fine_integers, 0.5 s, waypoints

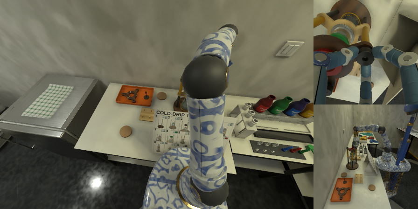R 526 -34 321, -1 1 -100, -99 15 1, 22, tips 0 -20 146, 16 9 146, -15 9 146. Base. Head 8 53. Camera 13 161 774, 59 8 -80, 14 -99 0
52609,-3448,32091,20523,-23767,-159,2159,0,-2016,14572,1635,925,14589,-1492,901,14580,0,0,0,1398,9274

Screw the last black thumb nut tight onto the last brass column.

52847,-3462,31984,27671,-14866,-104,2892,0,-2430,14573,2016,1101,14592,-1842,1124,14589,-6,-4,0,1394,9269
